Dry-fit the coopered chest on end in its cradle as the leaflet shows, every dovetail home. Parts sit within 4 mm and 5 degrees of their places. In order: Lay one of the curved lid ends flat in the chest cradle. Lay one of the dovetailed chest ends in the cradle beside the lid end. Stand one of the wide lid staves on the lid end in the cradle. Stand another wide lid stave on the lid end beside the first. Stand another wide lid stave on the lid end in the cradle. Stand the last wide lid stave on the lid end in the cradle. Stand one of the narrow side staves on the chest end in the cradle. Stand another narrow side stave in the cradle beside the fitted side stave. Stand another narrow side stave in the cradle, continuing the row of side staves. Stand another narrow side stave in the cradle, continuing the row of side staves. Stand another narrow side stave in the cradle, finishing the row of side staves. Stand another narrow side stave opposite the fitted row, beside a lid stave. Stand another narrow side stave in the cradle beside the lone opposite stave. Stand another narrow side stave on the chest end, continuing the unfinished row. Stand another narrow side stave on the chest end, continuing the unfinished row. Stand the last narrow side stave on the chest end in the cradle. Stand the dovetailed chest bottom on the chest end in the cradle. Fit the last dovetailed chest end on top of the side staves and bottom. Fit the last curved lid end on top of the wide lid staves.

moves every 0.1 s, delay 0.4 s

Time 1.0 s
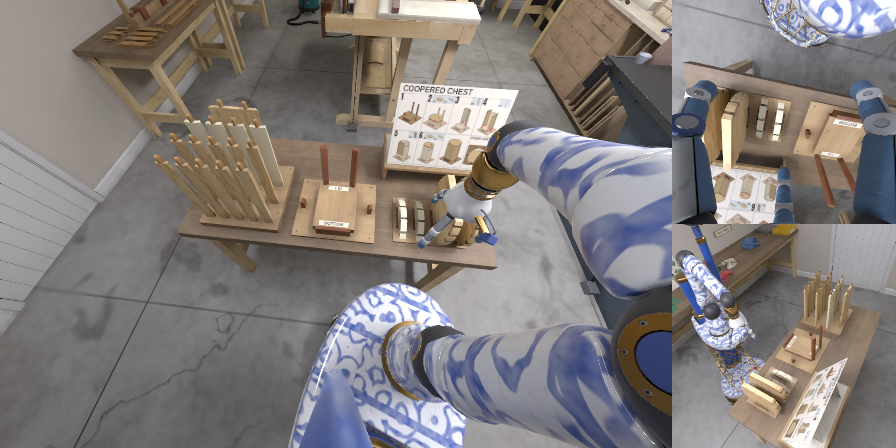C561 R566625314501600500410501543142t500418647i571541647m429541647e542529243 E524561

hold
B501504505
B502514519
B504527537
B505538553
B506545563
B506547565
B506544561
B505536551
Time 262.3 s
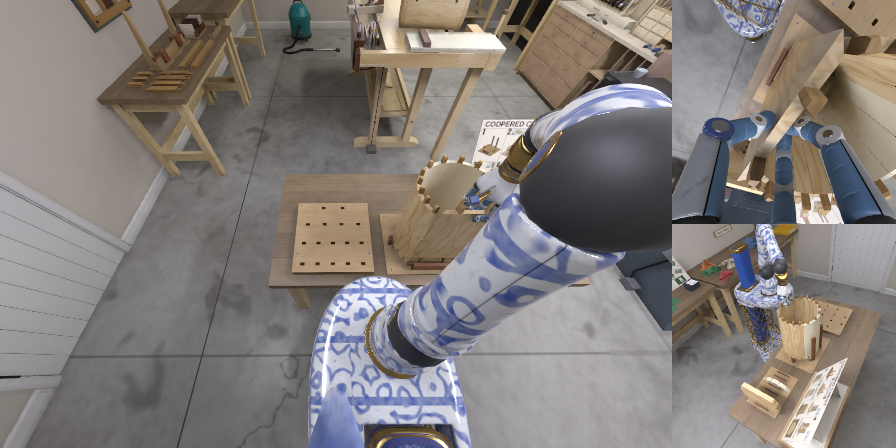C559 R592627334500600503500497600005t500481646i503504645m493504644e545532275 E500558

R500504500
R501506501
R501508502
R501509503
R502509504
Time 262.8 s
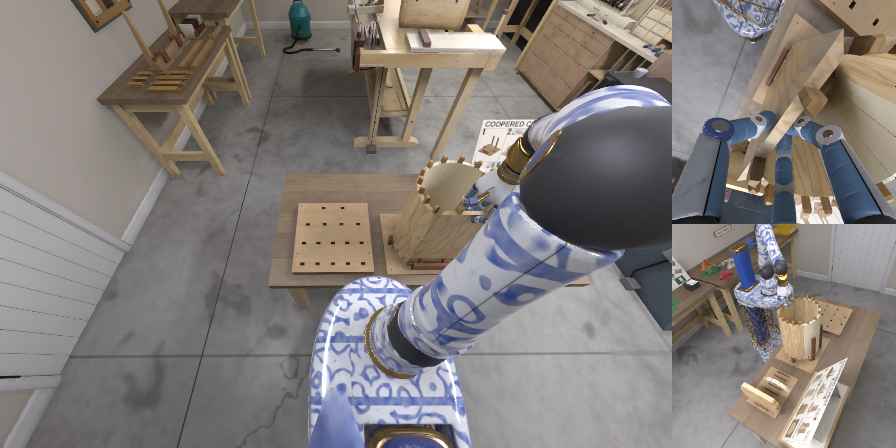C559 R592629334500600503500497600005t500481646i503504645m493504644e545532275 E500558

R502509504
R501508503
hold
R500501500
hold
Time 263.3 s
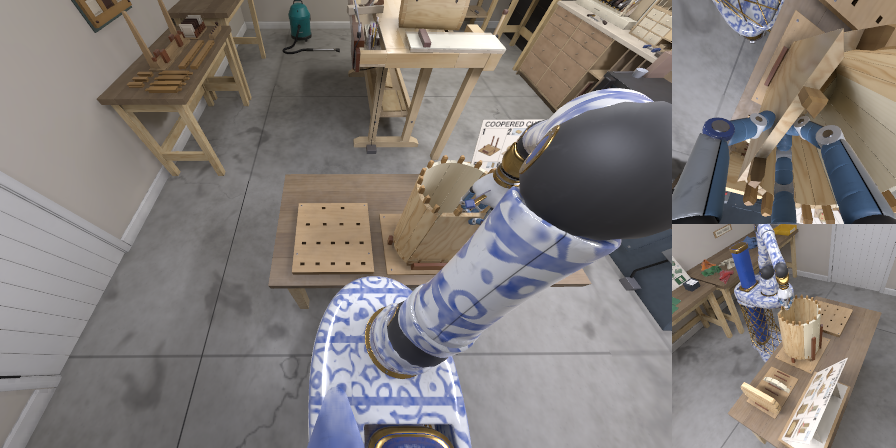C559 R593633336500600503500497600005t500482646i503504645m493504644e547533279 E500558

hold
Rt500513494i486490489m515492490
Rt500501500i499500500m501500500
Rt500499500i501500500m499500500
Rt500499500i501500500m499500500
Rt500498499i501500499m499500499
Rt500498499i502501499m498501499
R500500500t500491500i513506500m490506501
Rt500484501i522511501m484509502
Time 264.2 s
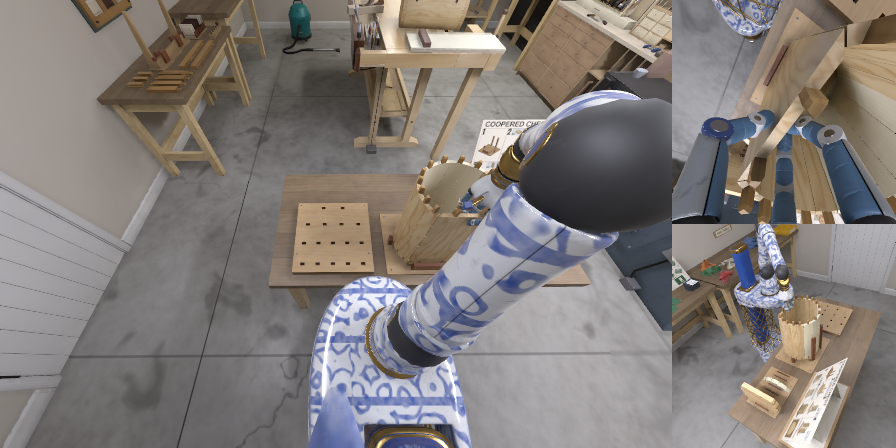C559 R594635336500600503500497600010t500479646i504506646m491506645e548533279 E500558

Rt500481501i525512501m480511502
Rt500481500i523511501m480511501
Rt500486500i517508500m484509500
Rt500493500i510505500m490506500
Rt500499500
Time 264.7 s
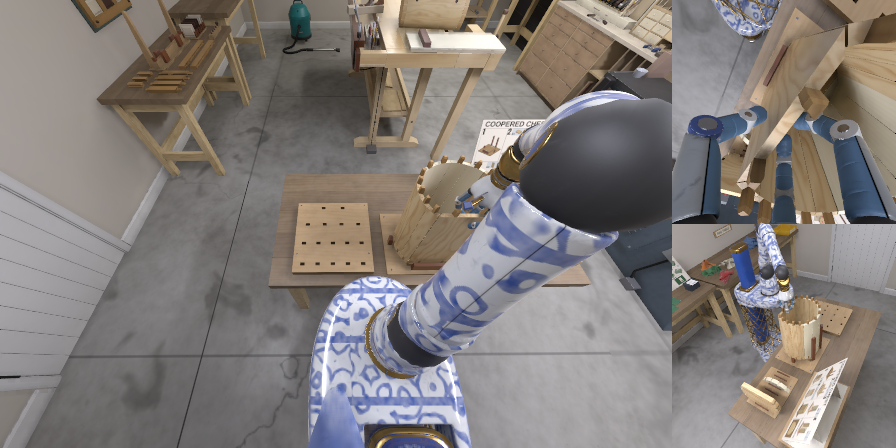C559 R594635336500600503500497600049t500461646i526516646m474515646e548533279 E500558

Rt500503500
hold
hold
R500499500
hold
R500499500
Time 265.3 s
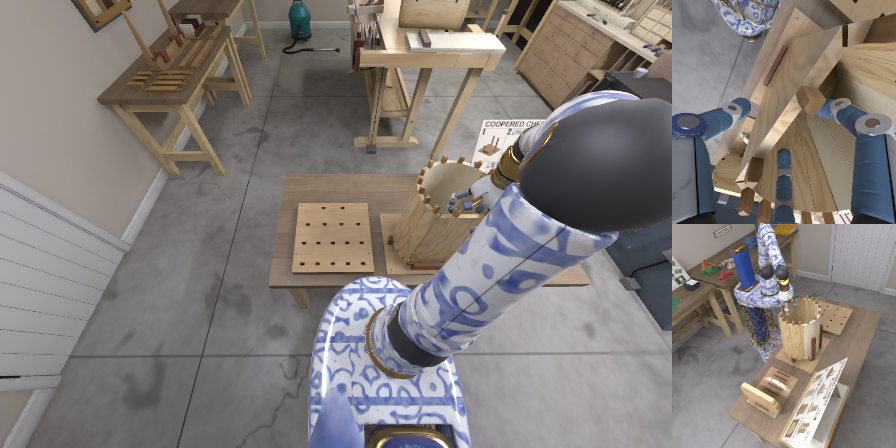C559 R594635336500600503500497600073t500454646i538522646m462522646e548533279 E500558

hold
R500494500
R500485500
R500474500
R500465500
R500464500
R500470500
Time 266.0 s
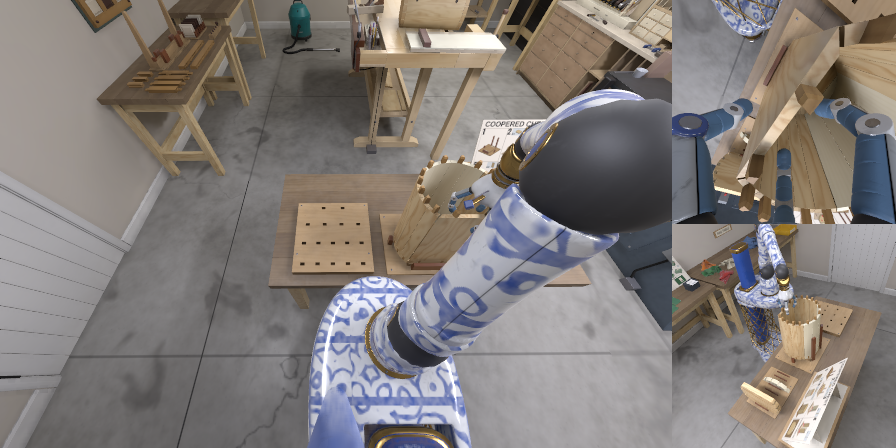C559 R593632336500600503500497600073t500454646i538522646m462522646e547533278 E500558

R500480500
R500491500
hold
R500500500
hold
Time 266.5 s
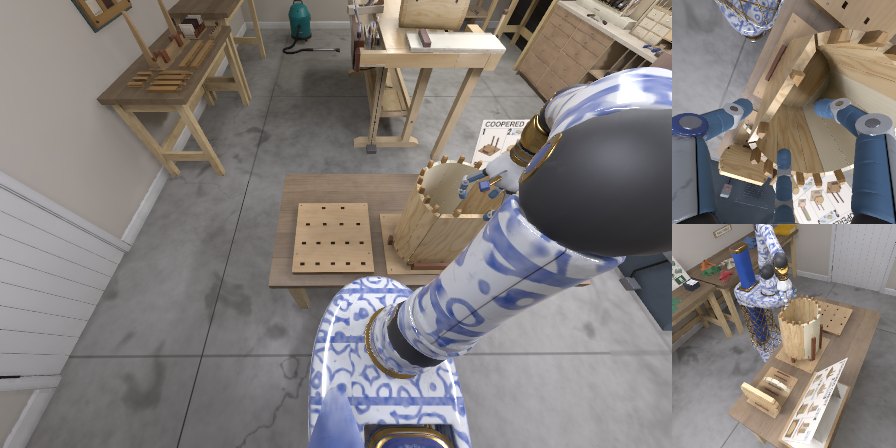C559 R594616336500600503500497600073t500455646i538522646m462522646e544531273 E500558

B500499500
B499495500
B499489500
B498482500
B498476500
B497471501
B496466501
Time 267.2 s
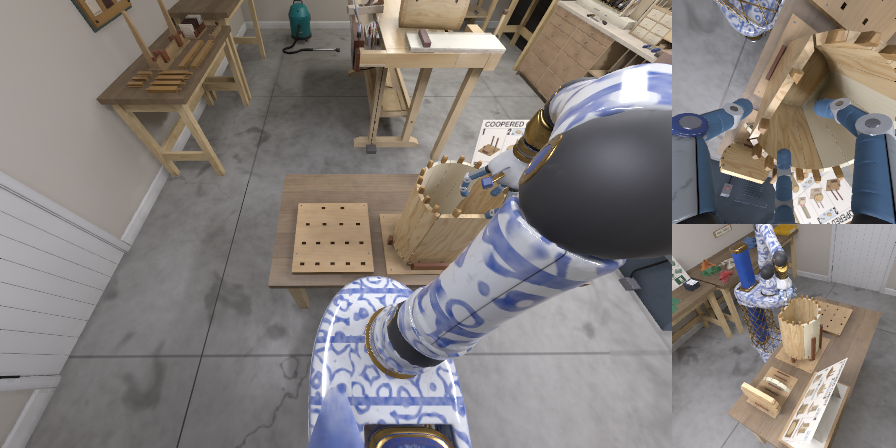C559 R594616336500600503500497600073t500455646i538522646m462522646e545531273 E500558

B496462500
B496458500
B495454501
B495451501
B495448501
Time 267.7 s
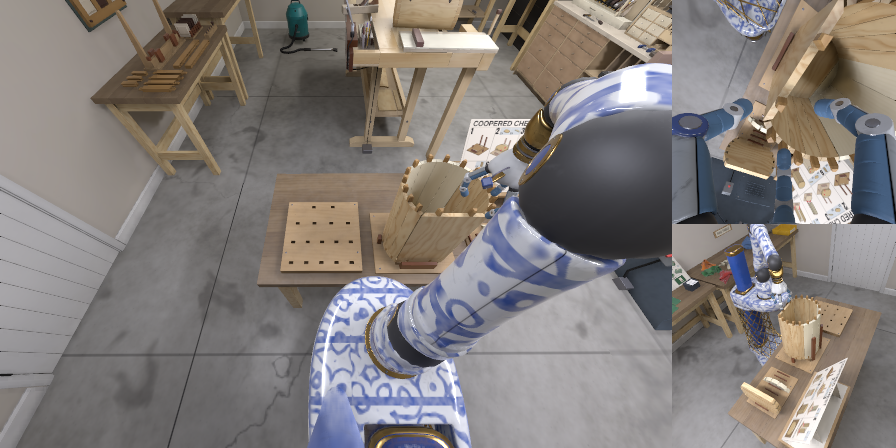C559 R594616336500600503500497600073t500455646i538522646m462522646e546531273 E500558

B494446500
B494446501
B494446501
B495446501
B495447500
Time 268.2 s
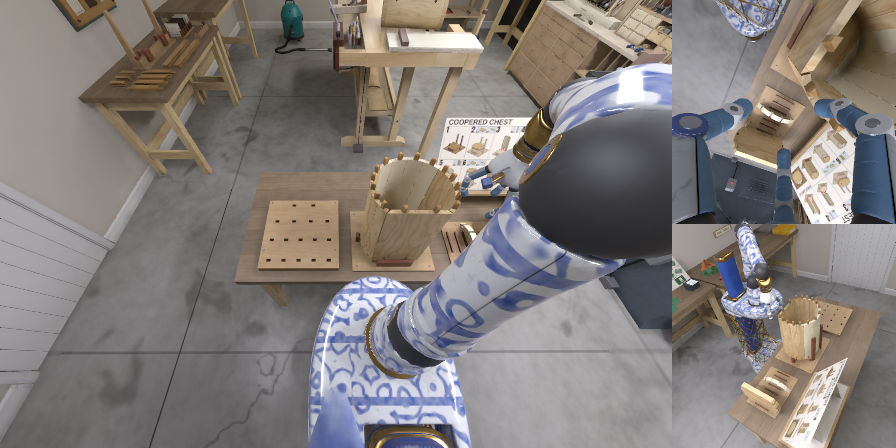C559 R594616336500600503500497600073t500455646i538522646m462522646e547531273 E500558

B495449500
B494451501
B495454501
B496458501
B496462500
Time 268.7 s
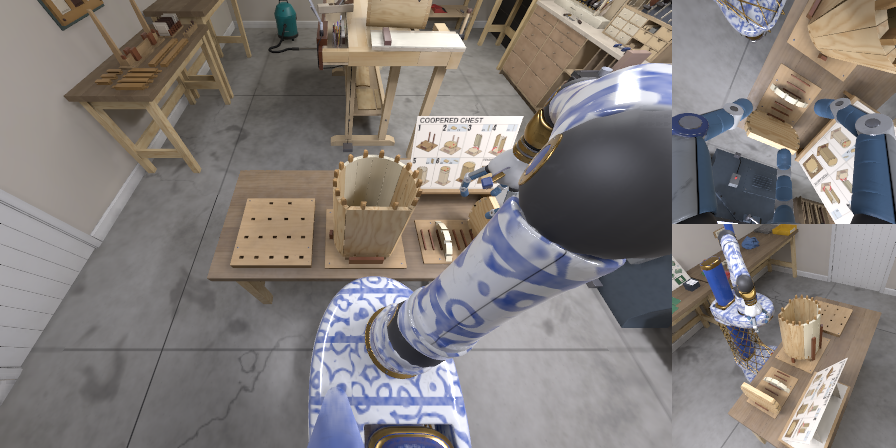C559 R593616336500600503500497600073t500455646i538522646m462522646e546531273 E500558

B496467500
B497472500
B498478500
B498483500
B499489500
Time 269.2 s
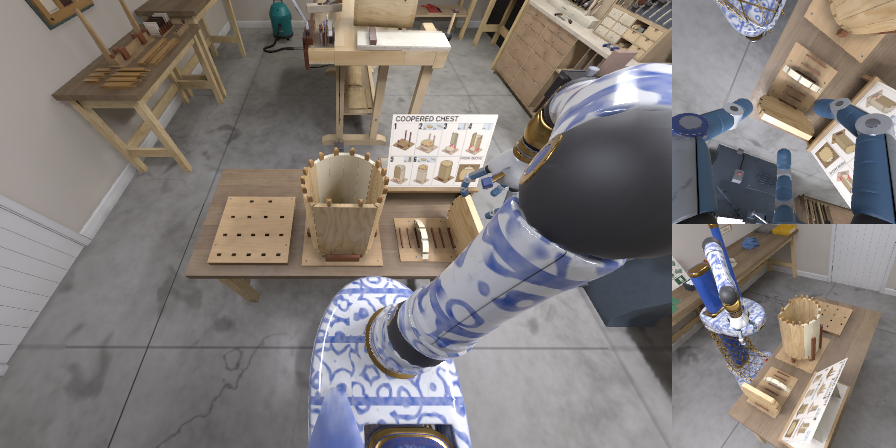C559 R593616336500600503500497600073t500455646i538522646m462522646e545531273 E500558

hold
hold
hold
hold
hold
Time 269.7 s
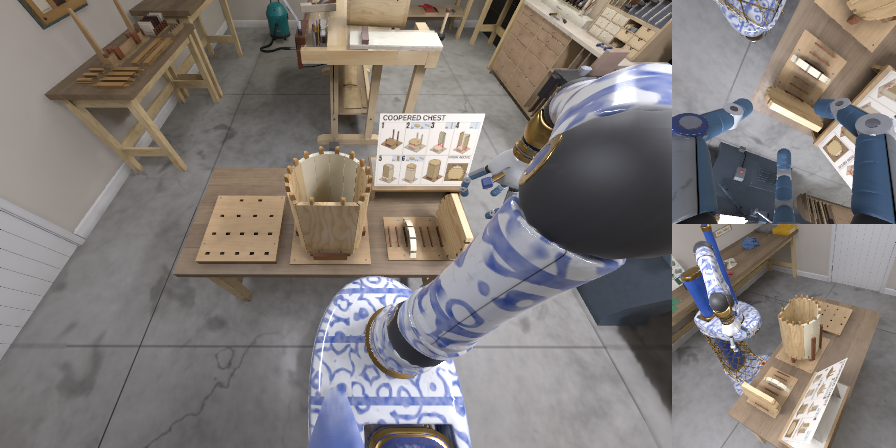C559 R593616336500600503500497600073t500455646i538522646m462522646e543531274 E500558

hold
hold
R502502499499499500500
R507510496497497498500
R514520492494493497500
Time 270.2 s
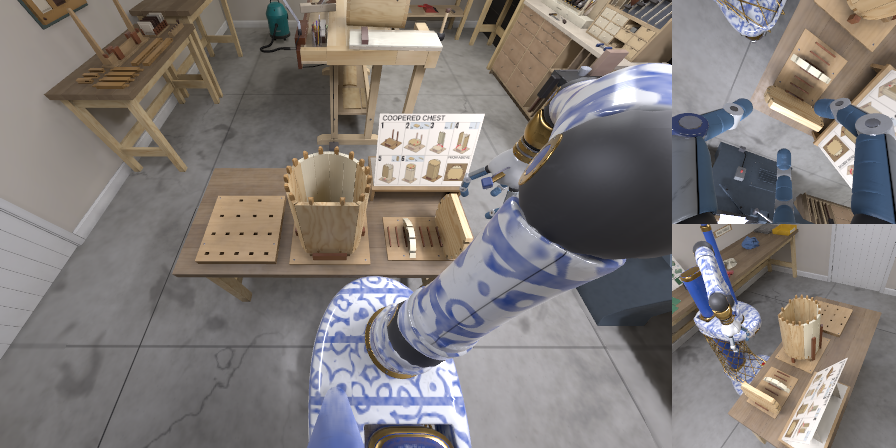C559 R593616336500600503500497600073t500455646i538522646m462522646e544531273 E500558

R522531487492488496500e516505513
R528541482489484496500e524507515
R531549476487479497500e531510516
R531554474487474499500e537513514
R529559472489470502500e544516509
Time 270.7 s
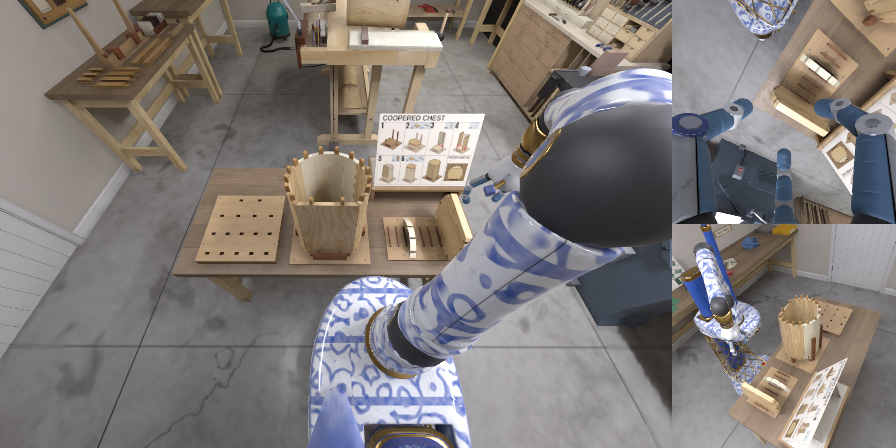C559 R599624333503600495490505599073t500455646i538522646m462522646e547533277 E500558

R525562472492466505500e549520501
R518562475496464508500e552523492
R510558482501463509500e552525482
R504552490507464509500e550525473
R499544498512465508500e544526466
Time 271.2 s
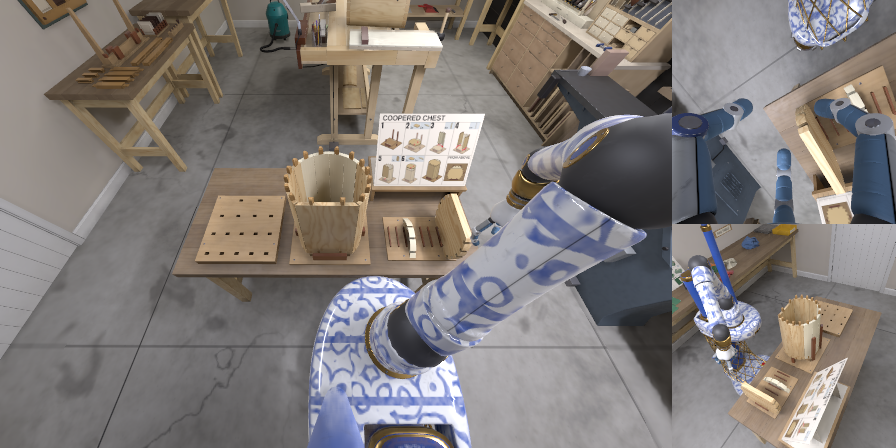C559 R614653318508597478444523580073t500455646i538522646m462522646e569540283 E500558

R496533505515468506500e537526461
R495522511517472504500e530525459
R496512514517477502500e523522461
R497505514516481500500e516518466
R498501511513487499500e510513473
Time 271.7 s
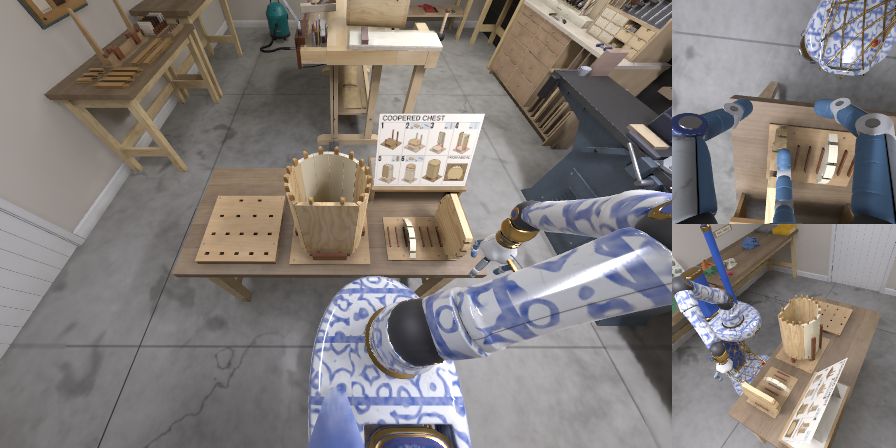C559 R615679316502600498404503527073t500455646i538522646m462522646e593554268 E500558

R499500507508492499500e505509483
hold
R500500501501499500500
hold
hold
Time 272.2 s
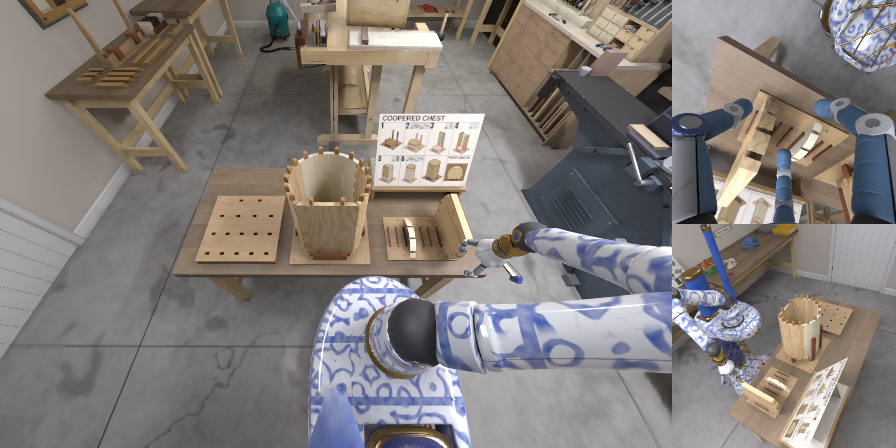C559 R614681322500598520400500502073t500455646i538522646m462522646e601563253 E500558

hold
hold
R499500500
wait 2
R499505506t500501500i499500500m501499500
R499510512t500505500i496498500m504497500
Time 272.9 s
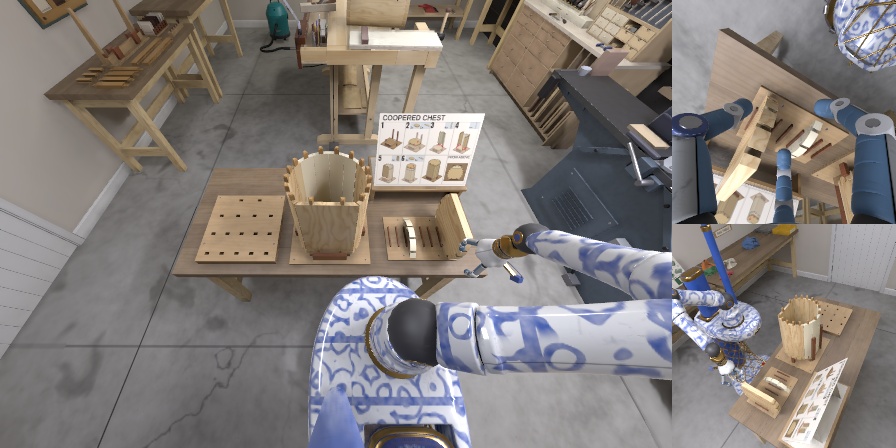C559 R614681322500598521400500501073t500455646i538522646m462522646e601563252 E500558

R499514518500501500500
R499516520t500505500i496498500m504498500
R498518521t500505500i496498500m504498500
R498517521t500505500i496498500m504498500
R498514518501501500500t500505500i496498500m504498500
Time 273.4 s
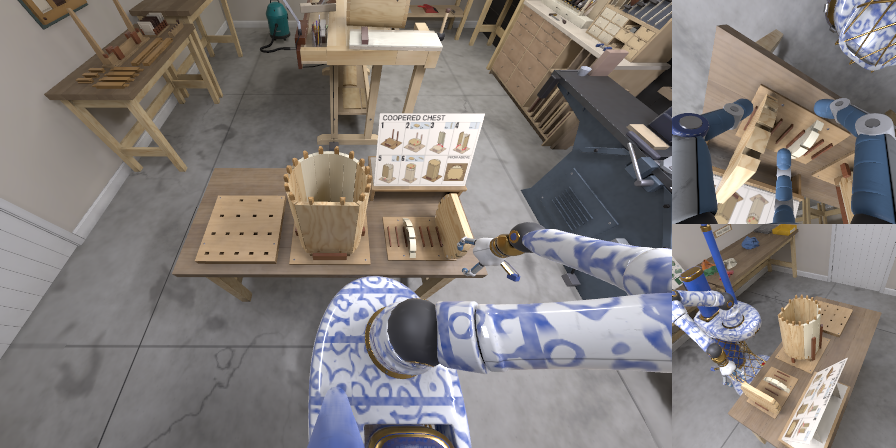C559 R614684325500598520400500501069t500457646i537521646m463521646e603566257 E500558

R499511514t500505500i496498500m504498500
R500506508t500505500i496498500m504498500
Rt500505500i496497500m504498500
Rt500499500i496497500m504498500
Ri496498500m504498500
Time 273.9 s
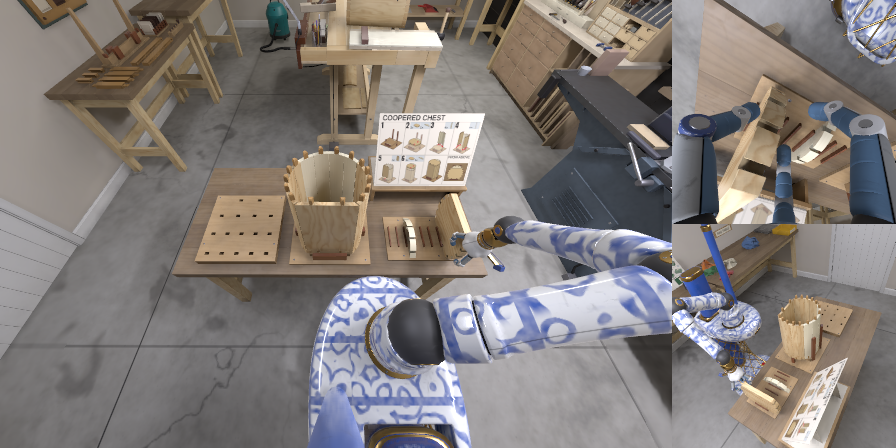C559 R613693336500598521400499502056t500464646i531519646m469518647e607572268 E500558

Ri496498500m504498500
Ri496498500m504498500
Ri496498500m504497500
Ri496498500m504497500
Ri496498500m504497500
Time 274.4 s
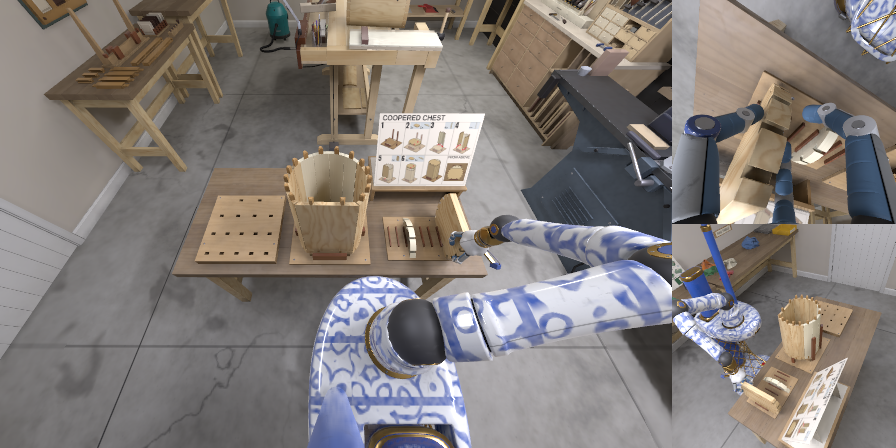C559 R613694337500598521400500503047t500465647i526515646m474515646e607572269 E500558

Ri496498500m504498500
Ri496497500m504498500
Ri496497500m504498500
Ri496497500m504498500
Ri496498500m504498500
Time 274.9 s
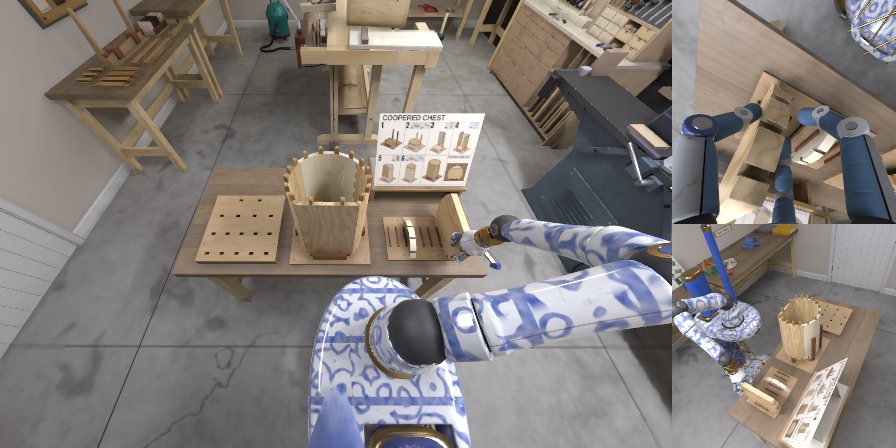C559 R613694337500598521400500503039t500465647i520512646m480511647e607572269 E500558

Ri496498500m504498500
Ri496498500m504497500
Ri496498500m504497500
Ri496497500m504497500
Ri496497500m505498500
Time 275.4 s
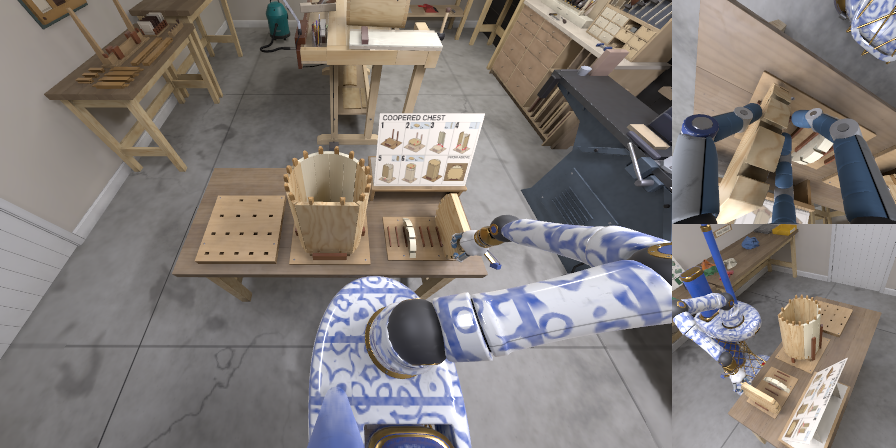C559 R613694337500598521400500503030t500465647i515509646m485509647e607572269 E500558

Ri496497500m505497500
Ri495497500m505497500
R500499500i495497500m505497500
R499492502t500501500i498499499m502499499
R499484505t500512497i487493491m514492490
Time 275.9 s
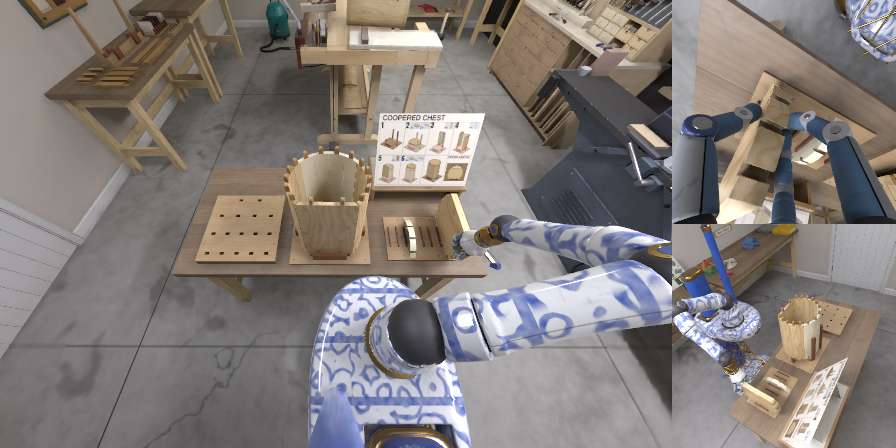C559 R613694337500598521400500503022t500465647i510505647m491506647e607572269 E500558

R500476508t500523492i476486480m525485479
R500470511t500530487i469483471m531482470e495490493
R500467511e494489493
R500466510i470483472m531482471e493489494
R499466511t500528488i470483473e492489495
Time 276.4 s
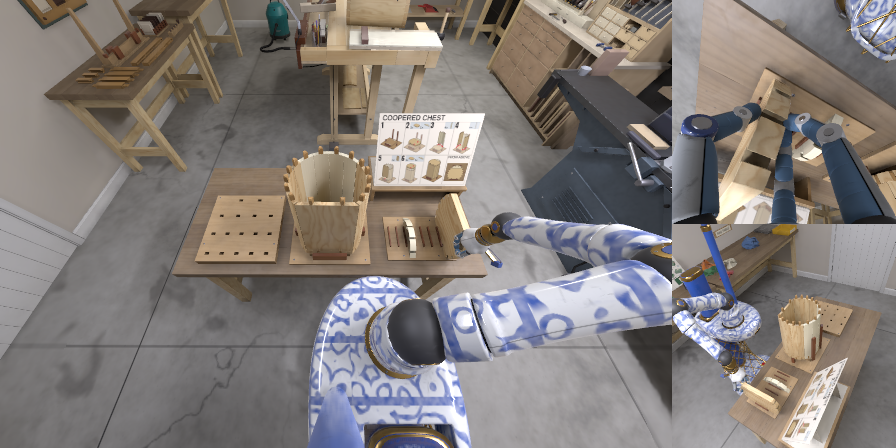C559 R613689338500598521400500503015t500466647i506503646m495503646e606569268 E500558

R499466511
R500466510
R500467510
R500467511
R500467511
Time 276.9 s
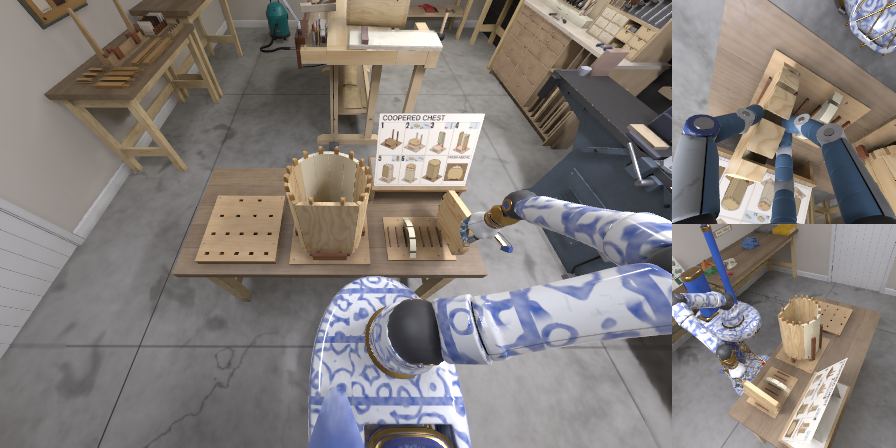C559 R613672344500598521400500503013t500468646i505503645m495503646e602563265 E500558

R500466511
R500467510
R499473509
R500479507
R500488504
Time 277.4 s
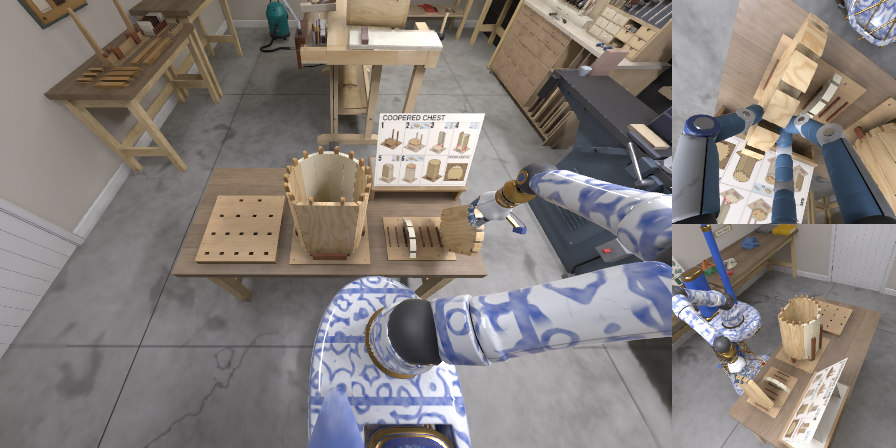C559 R613653350500598521400500503013t500468646i505503645m495503646e597558265 E500558

hold
hold
hold
hold
R499496499500499501500
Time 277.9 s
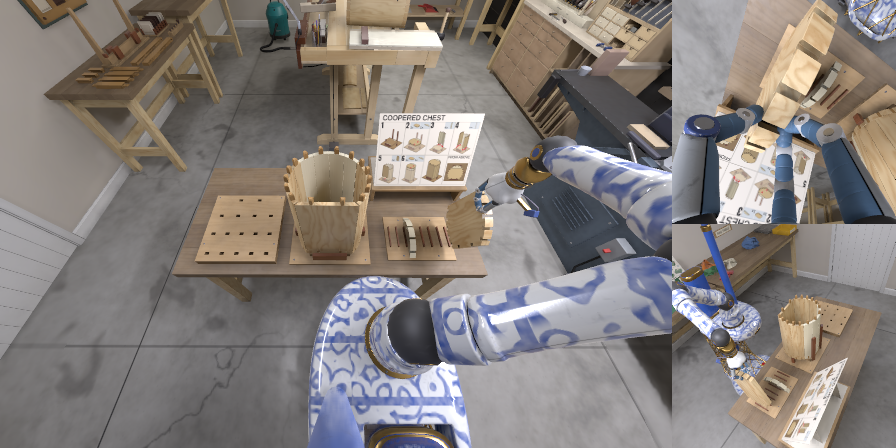C559 R613645353500598521400500503013t500468646i505503645m496503646e595556265 E500558

R497492497500499502500e503502495
R495486493499499504500
R492480490499499506500
R489471487499499508500
R486464484498498511500
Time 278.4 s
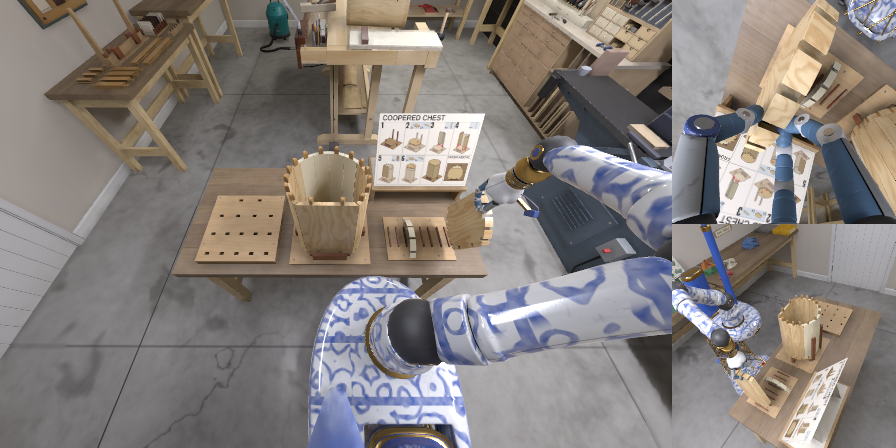C559 R613644353499598521400499502013t500468646i505503645m496503646e596557264 E500558

R483456480497497514500
R481452478497497517500
R479448477497497518500
R479447479497497519500
R478448483497497520500
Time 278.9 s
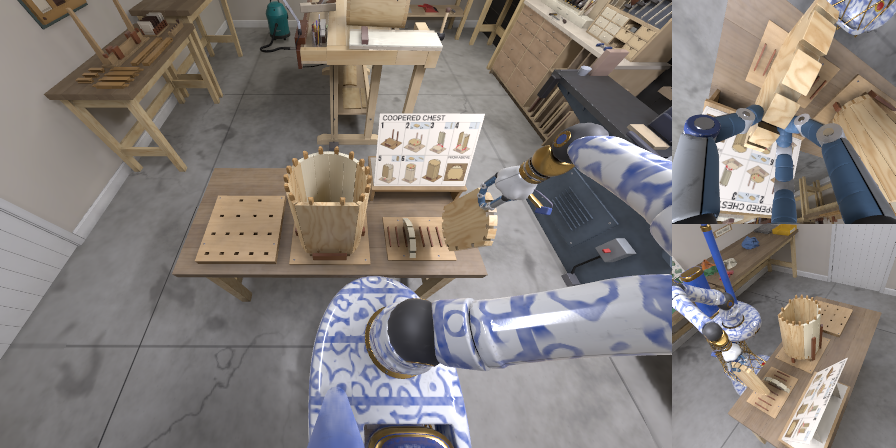C559 R607631347485597519401484500013t500468646i505503645m496503646e594555257 E500558

R478450487497496520500
R478453494496496521500
R477456502496496521500e513512518
R478461510496496521500e514514524
R478464515497496522500
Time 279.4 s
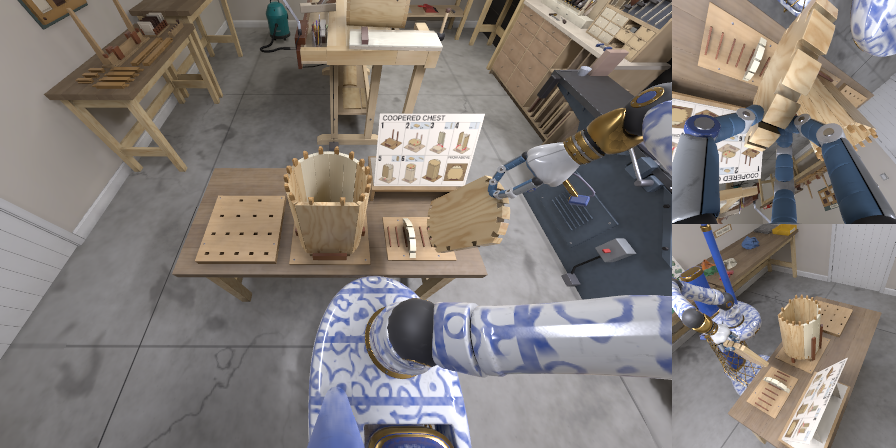C559 R595604336454588514411454497013t500468646i505503645m496503646e593554253 E500558

R478466519497497522500i470482472
R478468522497497522500
R477471524497497521500
R476476525496497521500
R474485524496497522500
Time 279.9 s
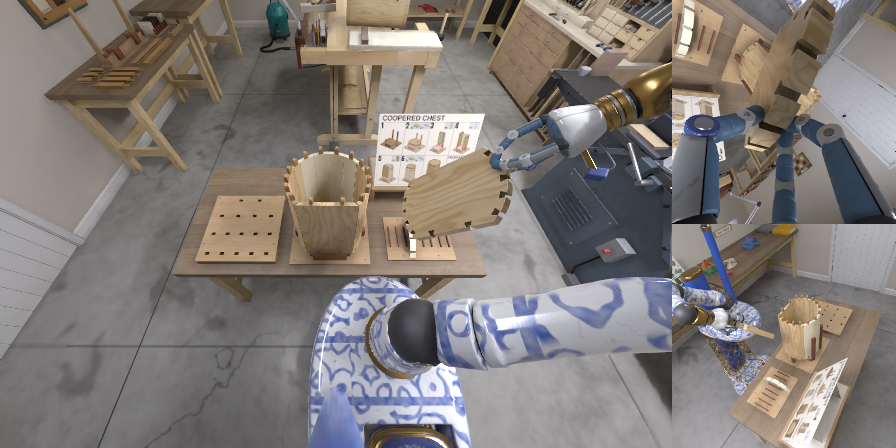C559 R583583340425566506433426495013t500469645i505504646m496504646e599560265 E500558

R472494524497497522500
R470505523497497521500
R467517523497498521500
R464529523497498521500
R463537521497498520500
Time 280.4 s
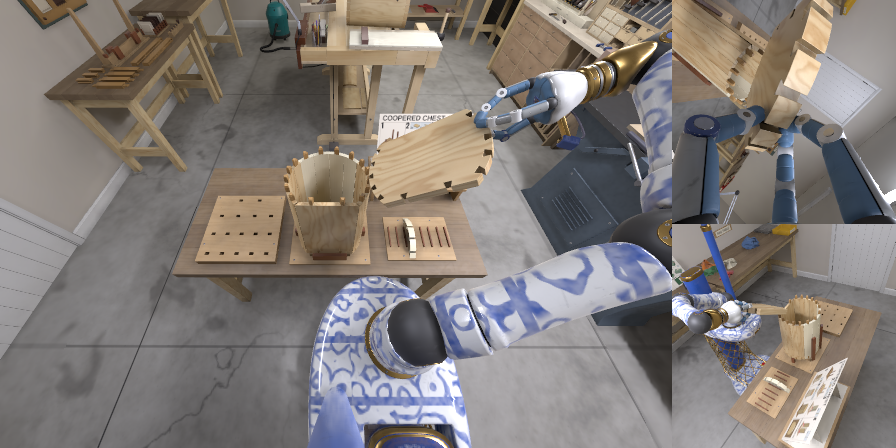C559 R569570353407536497464407497013t500469645i505504646m496504646e602568281 E500558

R462542520497498518500
R461544519498499517500
R461544518498499514500
R462542516498499511500
R465537513499500507500
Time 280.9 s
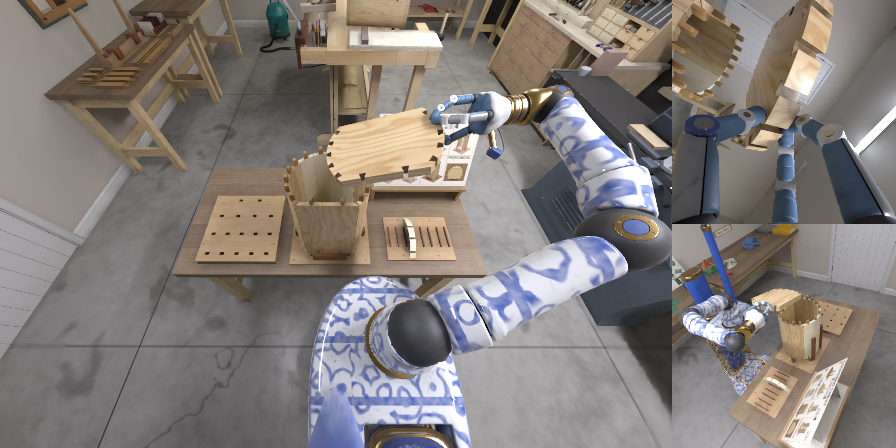C559 R551582365400501491499400501013t500470645i505504646m496505646e608585291 E500558

R469532510499500505500
R475525506
R481518505
R489511503500501502500
R493506501
